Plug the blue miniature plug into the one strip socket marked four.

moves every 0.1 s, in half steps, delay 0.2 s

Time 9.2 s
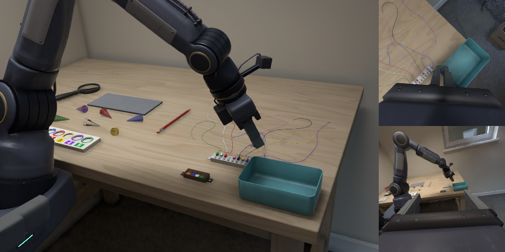C527 R450541318543516589589510455110e364497301 L527596423543590502511498401008e443494441

L479508526500538496500
L478512528502536496500
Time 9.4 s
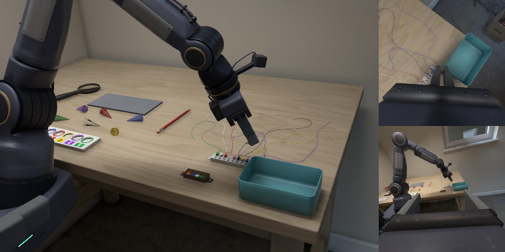C527 R450541318543516589589510455110e364497301 L525596426543590496497498400008e441493446

L479514526502536496500
L480516528502536496500
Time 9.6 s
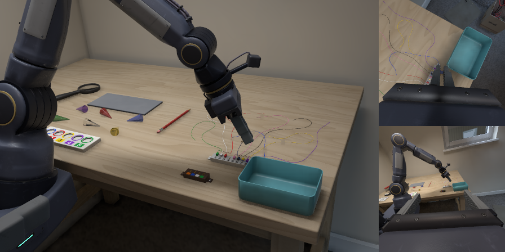C527 R450541318543516589589510455110e364497301 L523597429544589490483498402008e440494450

L481514525501532498500
L483512521502528496500
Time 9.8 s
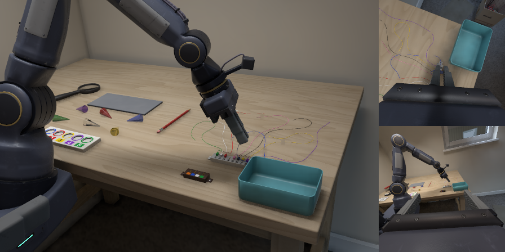C527 R450541318543516589589510455110e364497301 L521599432543589485470499405008e439494454

L488508514502520496500
L492504510501512498500
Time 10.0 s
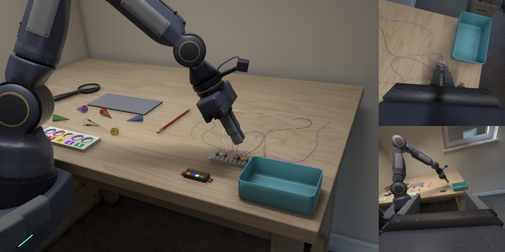C527 R450541318543516589589510455110e364497301 L520600434542589480459499409008e438495457

L494502504500506500500
hold
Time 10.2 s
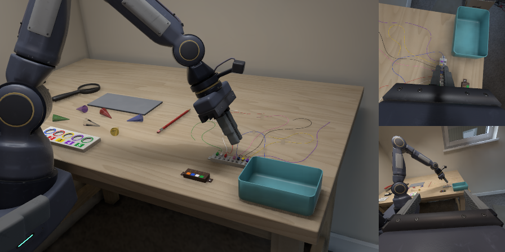C527 R450541318543516589589510455110e364497301 L518601436542588478453500412008e438495458

hold
hold
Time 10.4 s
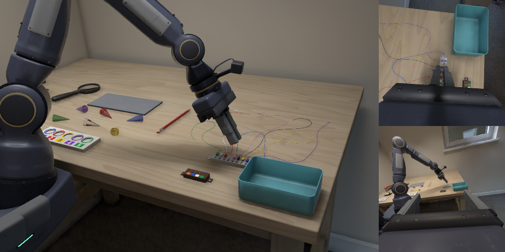C527 R450541318543516589589510455110e364497301 L518602436541588477452500412008e438496459

hold
hold
L497498501
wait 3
L498504499496502494500
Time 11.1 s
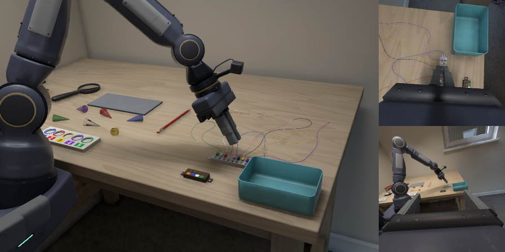C527 R450541318543516589589510455110e364497301 L518602436541588477452500412008e438496459

L497510501493502486500
L495516502489500480500
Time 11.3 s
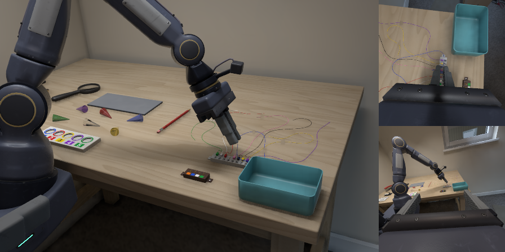C527 R450541318543516589589510455110e364497301 L518603436544587475451500413008e438496459

L495518502487500479500
L494520504489500480500
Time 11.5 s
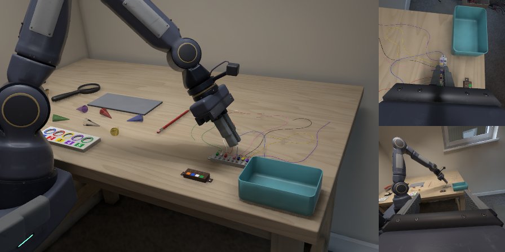C527 R450541318543516589589510455110e364497301 L517605436550582472451500413008e437497463

L495518502490500481500
L495516502490500481500
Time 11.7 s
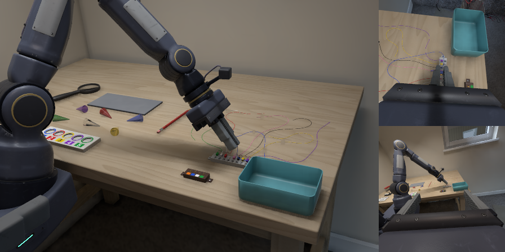C527 R450541318543516589589510455110e364497301 L517607436555577469451500413008e437502472

L496514505492500484500
L496510505496500490500
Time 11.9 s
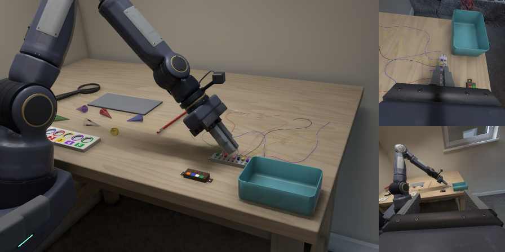C527 R450541318543516589589510455110e364497301 L517608436559573467451500413008e435508482

L496506500498500495500
L496504498
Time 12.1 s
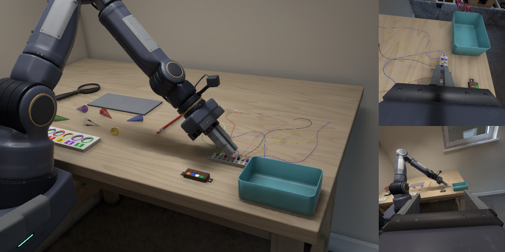C527 R450541318543516589589510455110e364497301 L517610437563570465451500413008e434513488

L495502502
L495498502
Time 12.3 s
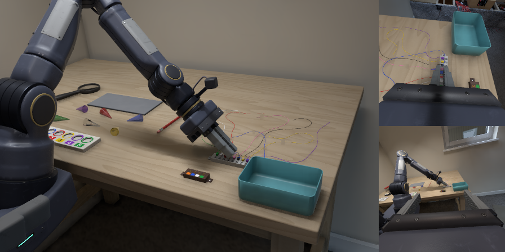C527 R450541318543516589589510455110e364497301 L516610437563569465451500413008e433515490

L493496501
L490496503503500508500
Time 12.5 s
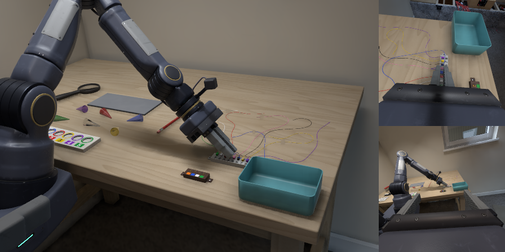C527 R450541318543516589589510455110e364497301 L516611437563569465451500413008e433515490

L488498502508500518500
L491498501512500522500
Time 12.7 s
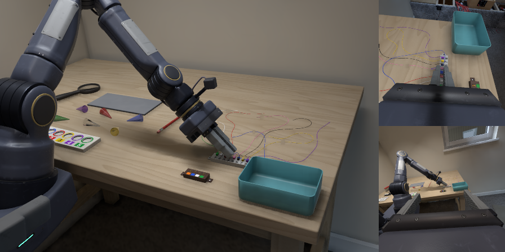C527 R450541318543516589589510455110e364497301 L515610437560572466451500413008e433513488

L493496501512500522500
L493494506511500520500
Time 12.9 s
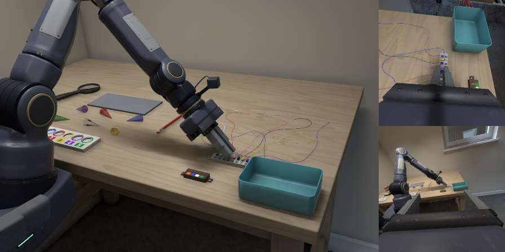C527 R450542318543516589589510455110e364497301 L515611437554579470451500413008e437506478

L493496508513500521500
L491498507514500523500
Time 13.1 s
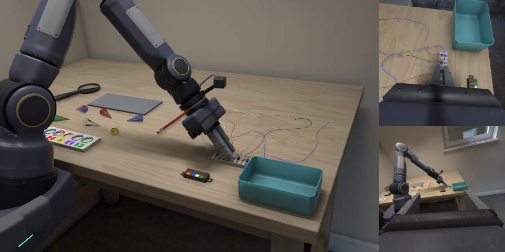C527 R450542318543516589589510455110e364497301 L515610437549582472451500413008e439500468

L493498506510498517500
hold
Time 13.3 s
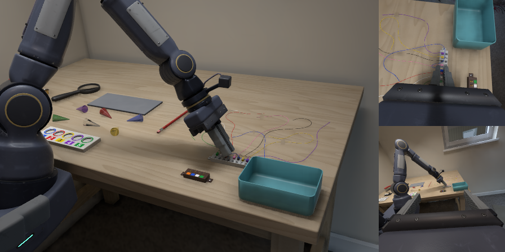C527 R450541318543516589589510455110e364497301 L514610438542587476451500413008e441498460

hold
hold
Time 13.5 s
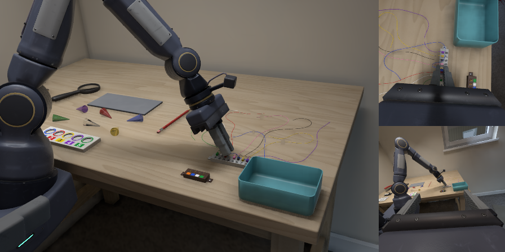C527 R450541318543516589589510455110e364497301 L514610438540589478452500413008e441497458

L497500501
hold
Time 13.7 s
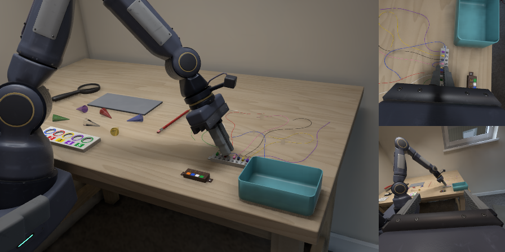C527 R450541318543516589589510455110e364497301 L514610438540589478452500412008e441497458

hold
L501498498500500500497
L506496496
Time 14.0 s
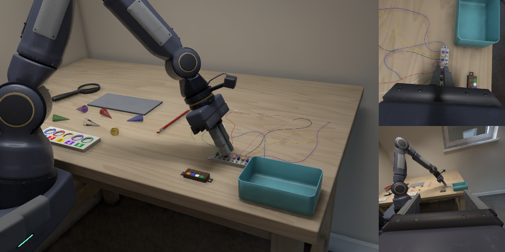C527 R450541318543516589589510455110e364497301 L514610438540589478452500413008e441497458

L508496497499502497500
L506496496498500495500
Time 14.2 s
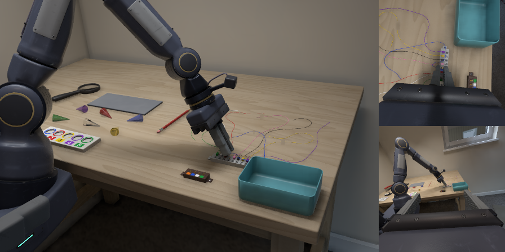C527 R450541318543516589589510455110e364497301 L515610438540589478452500412008e442497458

L503496499498500495500
L500498500498500495500
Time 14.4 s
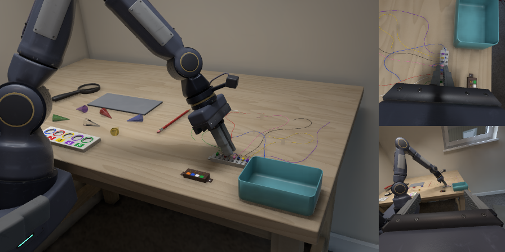C527 R450541318543516589589510455110e364497301 L515610438541588477451500413007e442497458

hold
hold
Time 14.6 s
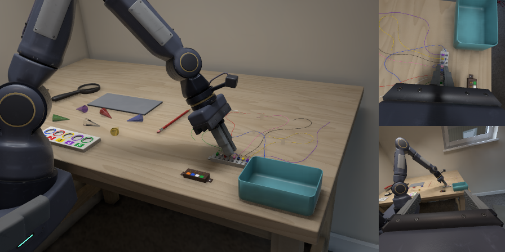C527 R450541318543516589589510455110e364497301 L516610438543587476451500413007e442498459

L496498498498500499500
hold
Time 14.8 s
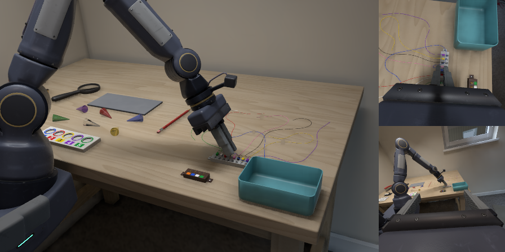C527 R450541318543516589589510455110e364497301 L516610438543587476451500413007e442498460

hold
hold
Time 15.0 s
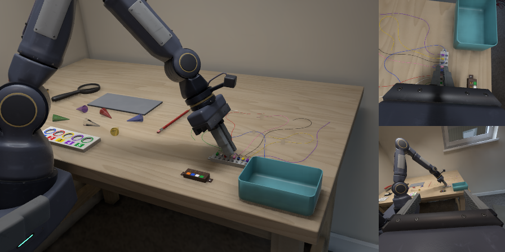C527 R450541318543516589589510455110e364497301 L515610437543587476452500413007e441498460

L498502499496502494500
L496504498494500489500
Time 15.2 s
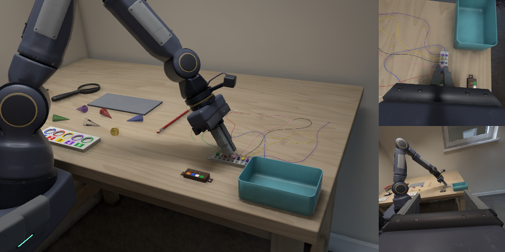C527 R450541318543516589589510455110e364497301 L515610437543587476451500413007e441498460

L497502503496498490500
hold
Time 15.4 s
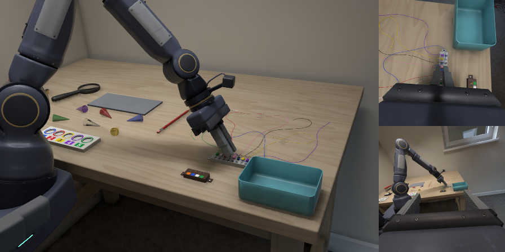C527 R450541318543516589589510455110e364497301 L515610437547584474451500413007e441499464

hold
hold
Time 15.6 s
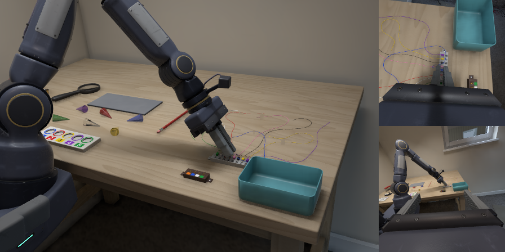C527 R450541318543516589589510455110e364497301 L515610437549583473452500413007e440500465

L497500501
L497504501
L497506501
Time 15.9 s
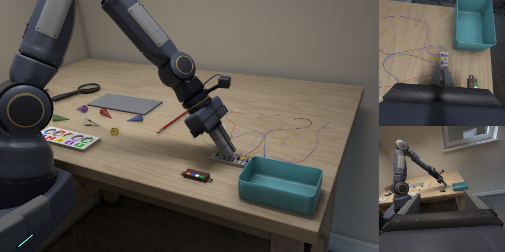C527 R450541318543516589589510455110e364497301 L515611437549583473451500413007e440500466

L497506501
L497508501
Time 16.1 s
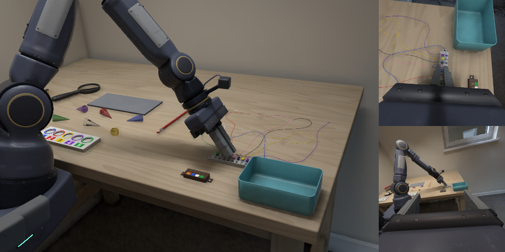C527 R450541318543516589589510455110e364497301 L515611437549583473452500413007e441500466

L497508501
hold
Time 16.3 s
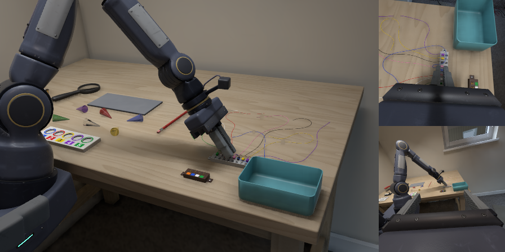C527 R450541318543516589589510455110e364497301 L515611437549583473452500413007e441500466

hold
hold
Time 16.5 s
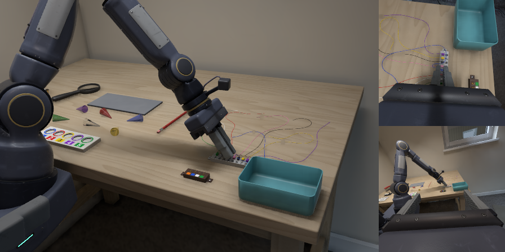C527 R450541318543516589589510455110e364497301 L515612437549583473452500413007e441501466

L497500501
L497498501
hold
hold
L497498501500500500510
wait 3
